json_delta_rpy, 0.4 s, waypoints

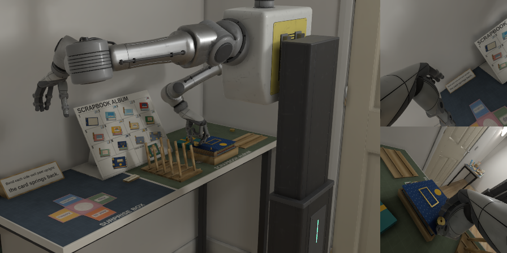R 491 -230 81, 0 1 -100, -92 -38 0, 23, tips 15 31 134, 26 70 135, 7 71 135, -11 44 71. L 574 420 339, 0 0 -100, -100 0 0, 104, tips 9 10 133, 25 -112 135, 6 -113 135, -11 -113 131. Base. Camera -759 1417 766, 59 -76 -29, -79 -62 0

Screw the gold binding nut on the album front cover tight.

{"right": {"position": {"x": 0.2, "y": 0.6, "z": -6.5}, "rotation": {"roll": -0.6, "pitch": -0.2, "yaw": 14.7}, "grip": 0.03, "thumb": {"thumb_x": 1.7, "thumb_y": 18.2, "thumb_z": -5.5}, "index": {"index_x": -1.5, "index_y": -9.1, "index_z": -2.4}, "middle": {"middle_x": 0.0, "middle_y": -7.7, "middle_z": -2.4}, "ring": {"ring_x": 0.0, "ring_y": 0.0, "ring_z": -3.0}}, "left": {"position": {"x": 0.0, "y": -0.3, "z": -0.2}, "rotation": {"roll": 0.0, "pitch": 0.1, "yaw": 0.0}}, "base": {"forward": -0.1, "left": 0.0, "turn_left": 0.0}}
